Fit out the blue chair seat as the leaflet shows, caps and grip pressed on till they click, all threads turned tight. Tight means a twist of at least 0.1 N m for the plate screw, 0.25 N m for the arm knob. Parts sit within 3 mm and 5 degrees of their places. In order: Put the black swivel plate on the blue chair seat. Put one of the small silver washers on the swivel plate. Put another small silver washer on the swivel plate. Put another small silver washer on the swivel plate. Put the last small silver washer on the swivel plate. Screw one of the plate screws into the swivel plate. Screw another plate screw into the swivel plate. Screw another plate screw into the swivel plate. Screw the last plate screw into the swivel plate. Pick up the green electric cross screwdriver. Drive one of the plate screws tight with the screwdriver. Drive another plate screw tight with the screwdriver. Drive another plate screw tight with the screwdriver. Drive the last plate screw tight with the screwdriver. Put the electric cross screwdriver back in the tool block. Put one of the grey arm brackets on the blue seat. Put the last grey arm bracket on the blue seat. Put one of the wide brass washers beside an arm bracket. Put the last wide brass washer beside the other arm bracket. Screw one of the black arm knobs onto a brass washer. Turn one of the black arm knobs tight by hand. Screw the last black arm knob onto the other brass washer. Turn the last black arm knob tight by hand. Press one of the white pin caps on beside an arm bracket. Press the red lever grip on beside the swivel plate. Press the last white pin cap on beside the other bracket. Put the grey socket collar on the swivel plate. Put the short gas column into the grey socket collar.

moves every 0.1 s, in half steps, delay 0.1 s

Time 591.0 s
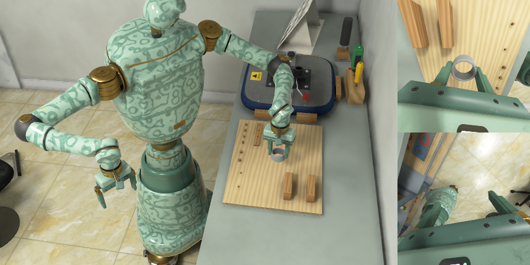C541 R416794506500600500422500438110e349735532 L561814572500600499408501538053e567760642

L574456590502464500500
L556466567500472500500
L536478543500482500500
L516490521
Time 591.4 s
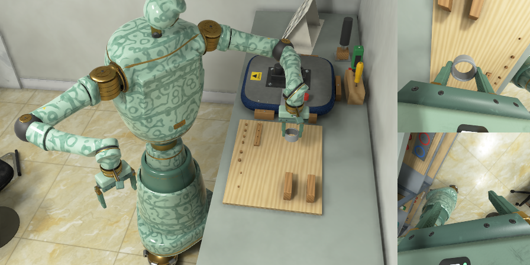C541 R416794506500600500422500438110e349735532 L575806588500600499401500515053e572753660

L505498506502498500500
hold
hold
B499501500
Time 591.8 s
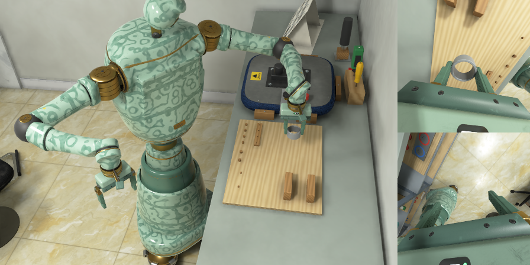C541 R416794506500600500422500438110e349735532 L576805589500600500401500514053e573752662

B497504500
B493509500
B489514500
B485519500
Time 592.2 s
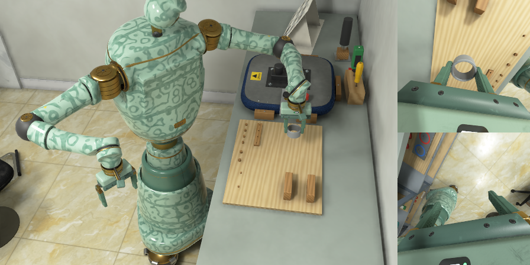C541 R417794510500600500422500438110e350735536 L577805593500600500401500514053e574752666

B481523500
B478527499
B475531499
B473534500
